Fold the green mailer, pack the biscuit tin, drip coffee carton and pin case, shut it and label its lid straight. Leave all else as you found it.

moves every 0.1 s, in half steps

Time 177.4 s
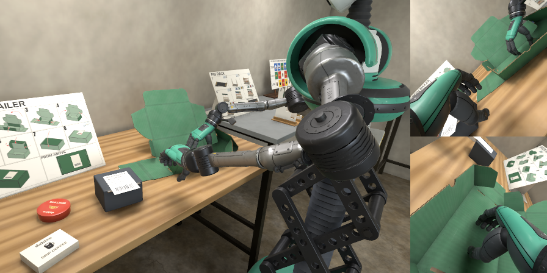C521 R509629523500600501417500444049t515515624i521579626m504579625r487580621l472582610e608565546 L487606447468587537539548421045t515483624i521423625m504423625r487422622l472420609e557537352

L466488537496496516500
L466490537492498515500e470522519
L466494535488500515500
L470498533483502512500e459512522
L474500531479504510500e459508522
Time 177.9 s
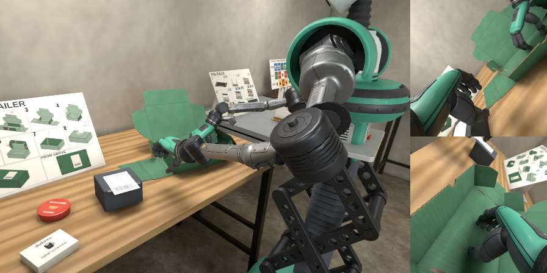C521 R509629523500600501417500444049t515515624i521579626m504579625r487580621l472582610e608565546 L478604456457585529533545417045t515483624i521423625m504423625r487422622l472420609e548541356

L481504528475508507500e459504522
L487506527473514507500e459500522
L493508523471520505500e459496524
L500508520470524503500e461492522
L506504517468528501500e462488520
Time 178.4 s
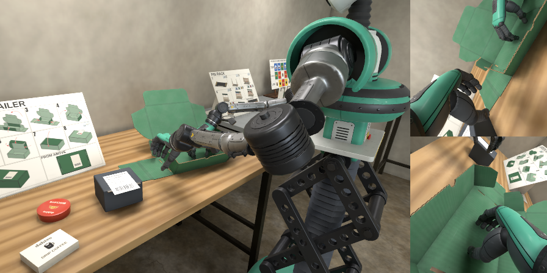C521 R509629523500600501417500444049t515515624i521579626m504579625r487580621l472582610e608565546 L475606462455588514520525405045t515483624i521423625m504423625r487422622l472420609e538541362

L514502516470534499500e464484518
L521498512472540497500e466480516
L523494511476542497500e468476515
L525490509480544496500e470474513
L527484507485546494500e475474511
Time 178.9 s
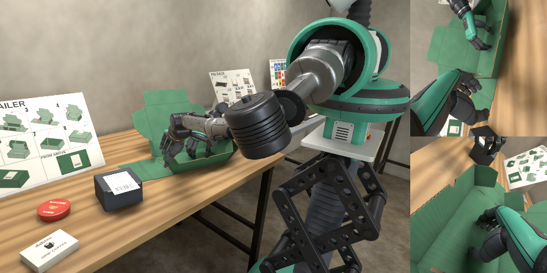C521 R509629523500600501417500444049t515515624i521579626m504579625r487580621l472582610e608565546 L480606465460591507487502401045t515483624i521423625m504423625r487422622l472420609e530537367

L530478505489548495500e479476510
L530476505494546495500e483478508
L527472507498544496500e485478506
L525468507502540496500e487478505
L523468507506536497500e489482505
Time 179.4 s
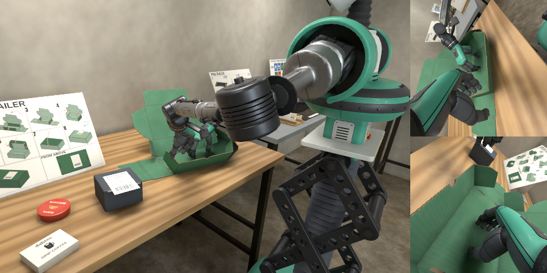C521 R509629523500600501417500444049t515515624i521579626m504579625r487580621l472582610e608565546 L487600466467593515453497412045t515483624i521423625m504423625r487422622l472420609e525530368

L523470507508532497500e494484501
L520470504508530497500e494484501
L516472504508526497500e494488503
L512476503510520497500
L510480503508514499500
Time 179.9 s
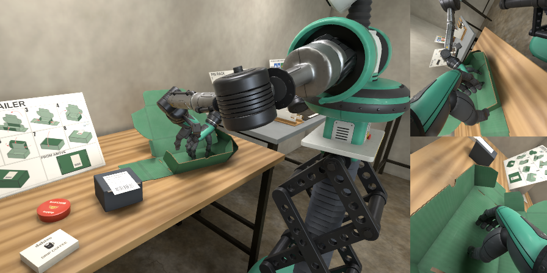C521 R509629522500600501417500444049t515515624i521579626m504579625r487580621l472582610e608565546 L492593468475592530431504428045t515483624i521423625m504423625r487422622l472420609e524527369

L506488503506510499500
L504492502
hold
hold
L496506504
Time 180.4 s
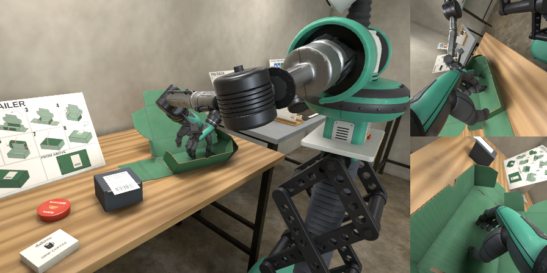C521 R509629523500600501417500444049t515515624i521579626m504579625r487580621l472582610e608565546 L493590469477591535427508432045t515483624i521423625m504423625r487422622l472420609e524526369

R500502500 L482532518
R500504500 L468562535e481558542
R500506500 L466572539
R500506500 L470564535500500502500
R500506500 L479552530
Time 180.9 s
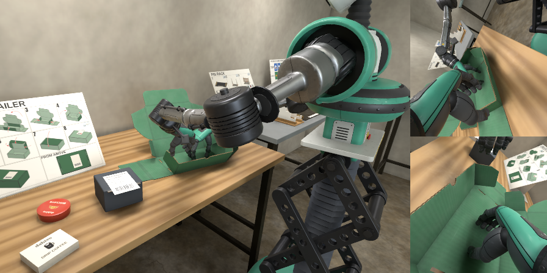C521 R509630523500600500418500443050t515514624i521579625m504579625r487580621l472582610e608565546 L487604476478591534427508432045t515483624i521423625m504423625r487422622l472420609e521539378

L483546526
R502506500 L485544525
L485542523
L490528515
L495510506
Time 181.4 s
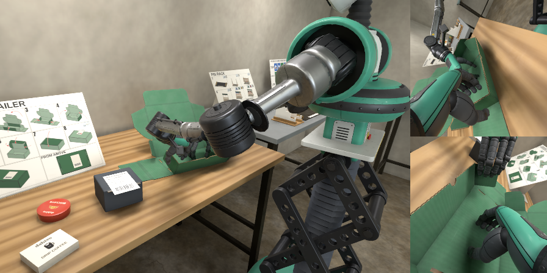C521 R509630522500600501418500443050t515514624i521579625m504579625r487580621l472582610e608565546 L483614482477591534427507432045t515483624i521423625m504423625r487422622l472420609e520547387

hold
hold
hold
Lt500497500i500503500m500503500r500503500l500503500
Lt500495500i500505500m500505500r500505500l500505500
Lr500505500l500505500
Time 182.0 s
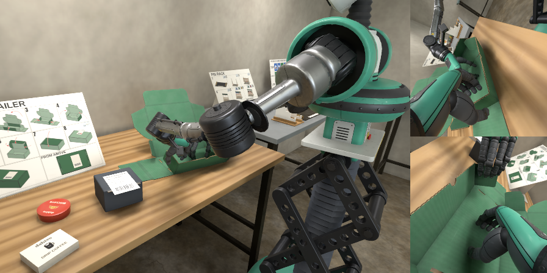C521 R509630522500600501418500443050t515514624i521579625m504579625r487580621l472582610e608565546 L483614482477591534427507432040t515481624i521426625m504426625r487425622l472423609e520547387

Lt500496500i500505500m500505500r500505500l500505500
Lt500496500i500505500m500505500r500505500l500505500
Lt499496500i500505500m500505500r500505500l500505500
Lt499496500i500505500m500505500r500505500l500505500
Rt500501500 Lt500496500i500505500m500505500r500505500l500505500
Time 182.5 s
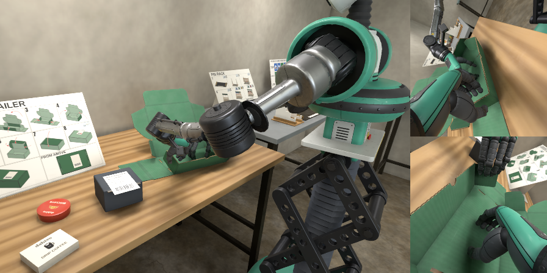C521 R509630522500600501418500443050t515514624i521579625m504579625r487580621l472582610e608565546 L483614482477591534427507432027t515475624i521433625m504433625r487432622l472431609e520547386

Ri501501500 Lt500495500i500505500m500505500r500505500l500505500
Lt500495500i500505500m500505500r500505500l500505500
Lt500495500i500505500m500505500r500505500l501505500
Ri500501500 Lt500495500i500505500m500505500r500505500l501505500
Rm500501500 Lt500495500i500505500m500505500r500505500l500505500
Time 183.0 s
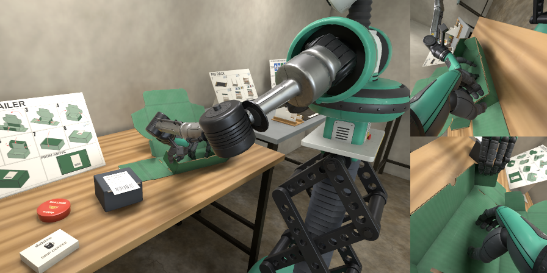C521 R509630522500600501417500443050t515514624i522579625m504579625r487580621l472582610e608565546 L483614482477591534427507432013t515468625i521441625m504441625r487440622l473438609e520547386

Lt500495500i500505500m500505500r500506500l500505500
Lt500495500i500506500m500505500r500506500l500505500
Lt500495500i500506500m500505500r500506500l500505500
Rt501501501 Lt500494500m500504500l500504500
Lt501484494i500508496m500503498r500503499l500505500
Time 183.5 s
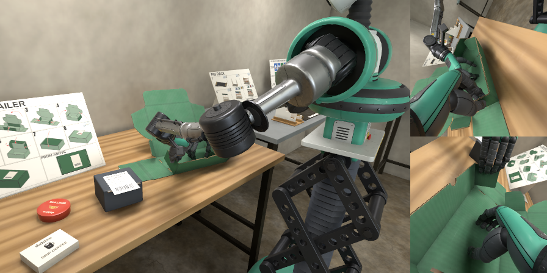C521 R509630522500600501418500443050t515514624i521580625m504580625r487580621l472582610e608565546 L483614482477591534427507432001t515464625i521448626m504448626r487447622l472446609e520547386

Lt504469485i499515492m501506496r501505498
Ri500499500 Lt506458473i498521487m501510493r501507497
Lt506460475i497521488
Lt505460476i496522488m500511494r501507497l500502500
Rt500502499 Li497523488
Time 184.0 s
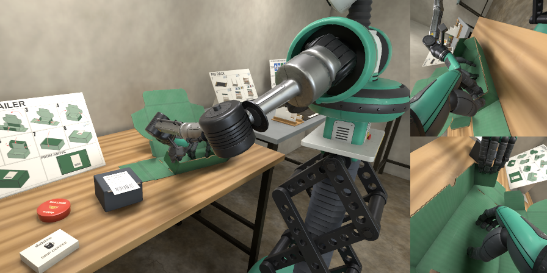C521 R509630522500600501418501443051t515513625i521579625m504580625r487580621l472582610e608565546 L483614482477591534427507432000t516460624i522449625m505448624r487449622l472449609e520547386

hold
Rt500503499
hold
hold
Rt500503500i499500500
Rm500499500
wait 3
Ri500501500
hold
hold
R506506503500498500500t501503500 L508498503
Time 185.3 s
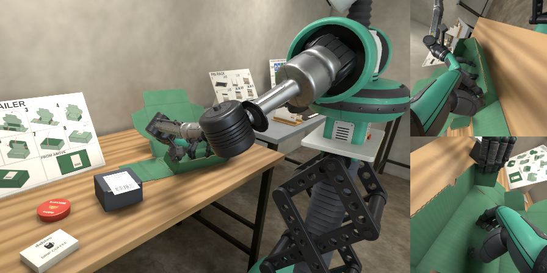C521 R509630522500600501418500443050t515514624i521579625m504579625r487580621l472582610e608565546 L483614482477591534427507432000t515461624i521449625m502449624r487449622l472451609e520547387

R511506505500496500500 L515498506500496500500
R515506510500494500500 L524498505500492500500
R517506510500490500500t501503500i501500500m500501500 L530498505502490500500
R519506510500488500500 L538498506502488500500
R521506512498486500500 L542498507500486500500
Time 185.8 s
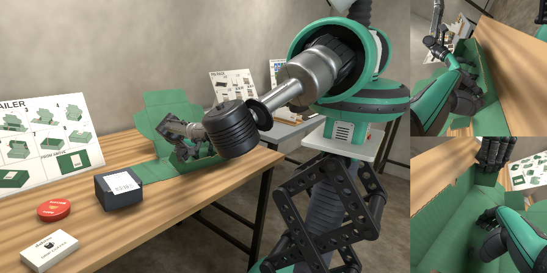C521 R512630524500600501422500438050t515515624i521580625m504579625r487580621l472582610e610565548 L489614482475591533431507428000t515461624i521449625m502449624r487449622l472451609e521546383

R523506515498484500500 L546500505500482500500
R523506515500482500500 L550500505502482500500
R521506514500482500500 L551498508502480500500
R521506514500482500500i499500500 L549498507500480500500
R519506514500482500500t501501500 L546498507500482500500
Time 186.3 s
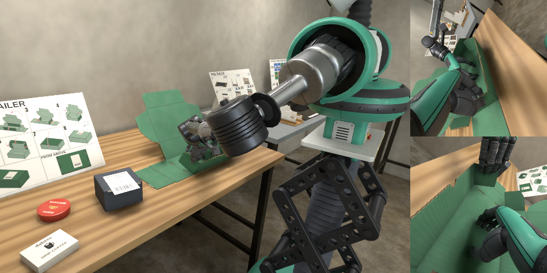C521 R517630528500600501433500426049t515516624i521579625m504580625r487580621l472582610e612564550 L502615483470591527445507417000t515460624i521449625m502449624r487450622l472451609e523542377

R517506514500482500500m500499500 L544498507500484500500t504461477r501507497
R513506511500484500500 L537498508500484500500
R511506511500488500500t501500500 L529498507502488500500e500496496
R507506507 L517498506502492500500
Rt501500501
